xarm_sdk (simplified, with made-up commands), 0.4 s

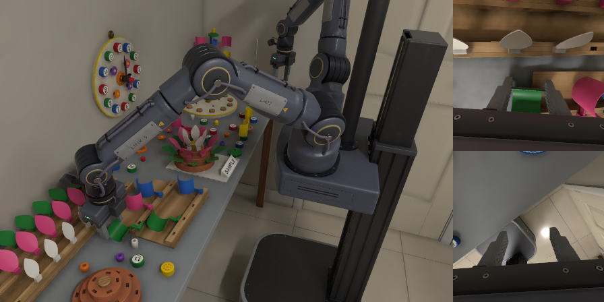R 263 -459 122, 1 0 -100, -53 -85 0, 63. L 511 499 26, 8 -19 -98, -8 -98 19, 47. Base. Camera 52 1056 680, 24 -81 -53, -95 -31 4
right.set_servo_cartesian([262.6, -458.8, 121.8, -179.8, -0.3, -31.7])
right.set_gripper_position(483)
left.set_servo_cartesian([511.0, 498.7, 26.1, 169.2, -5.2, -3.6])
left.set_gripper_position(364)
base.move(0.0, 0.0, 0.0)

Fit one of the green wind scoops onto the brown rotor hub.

right.set_servo_cartesian([280.0, -418.5, 134.3, -176.9, 0.2, -30.7])
right.set_gripper_position(228)
left.set_servo_cartesian([511.2, 498.8, 62.8, 169.2, -5.2, -3.6])
left.set_gripper_position(289)
base.move(-0.1, 0.1, 0.0)
